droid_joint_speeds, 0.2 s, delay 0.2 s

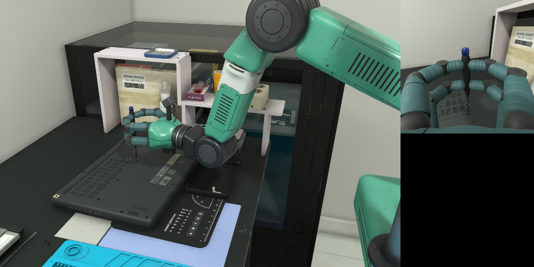R joints -72 62 102 0 -73 90, 284 699 921, 31 95 -1, 95 -31 -1, 5, tips 19 -11 130, 18 10 130, -18 10 130, -18 -11 130. Torso joints 758. Camera -444 314 1280, 87 24 -44, 27 -96 0

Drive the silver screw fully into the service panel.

[0.42, 0.17, -0.59, -1.57, 0.02, 0.71, 1.00, 0.000, 0.000, 0.000, 0.000, 0.000, 0.000, 0.000, 0.000, 0.000, 0.000, 0.000, 0.000, 0.000]
